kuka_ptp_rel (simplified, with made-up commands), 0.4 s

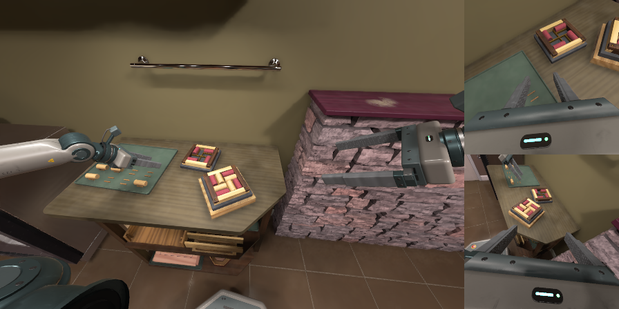R joints 56 52 -18 137 -83 86 7, 475 -166 1098, 35 68 -65, 92 -39 8, 128. L joints 48 96 -63 123 -101 34 11, 531 480 892, 62 -26 -74, -37 -93 2, 62. Torso joints 634. Base. Camera 135 21 1367, 73 18 -66, 24 -97 0

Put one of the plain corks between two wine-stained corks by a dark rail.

R: PTP_REL {A1 0.29, A2 -0.07, A3 -0.06, A4 -0.14, A5 0.13, A6 0.12, A7 0.08}
L: PTP_REL {A1 3.69, A2 4.68, A3 -8.40, A4 8.23, A5 -23.34, A6 5.37, A7 31.72}
SET_torso({t1 -1.6})
